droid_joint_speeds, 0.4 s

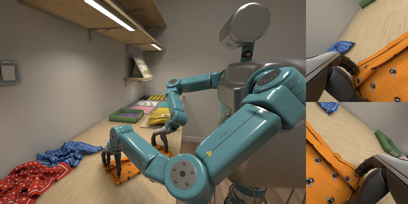R joints 89 16 -117 115 44 -99 144, 423 -98 795, 2 -1 -100, 81 -59 2, 78, tips 15 -2 124, 21 90 125, 4 91 125. L joints 53 26 -51 82 43 -58 7, 596 117 795, 2 -1 -100, -83 56 -3, 79, tips 15 4 124, 21 -90 125, 4 -90 125. Torso joints 268. Base. Camera 308 655 1220, 20 -96 -22, -98 -20 1

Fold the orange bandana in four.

[-0.01, -0.01, 0.00, 0.00, 0.00, -0.01, 0.01, 0.14, -0.001, 0.003, 0.003, 0.000, 0.003, 0.000, 0.000, 0.000, 0.000, -0.01, 0.02, 0.00, 0.02, 0.00, 0.00, 0.01, 0.15, 0.000, -0.003, 0.002, 0.000, -0.003, 0.000, 0.000, -0.003, 0.000, 0.000, 0.000, 0.000, 0.000]
